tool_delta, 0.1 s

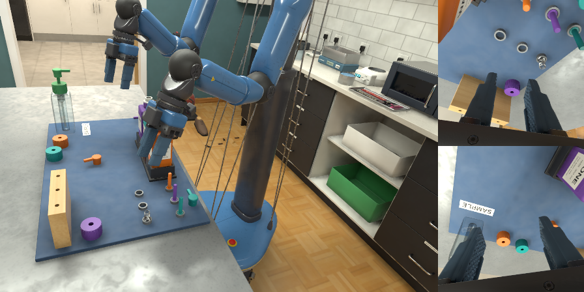R -288 338 933, -15 97 -21, 81 0 -58, 68. L -119 392 602, -30 91 -30, 71 0 -70, 36. Base. Camera 532, 6 50 87, 99 -12 0

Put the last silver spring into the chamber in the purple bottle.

R500500500 L492539546496500491500
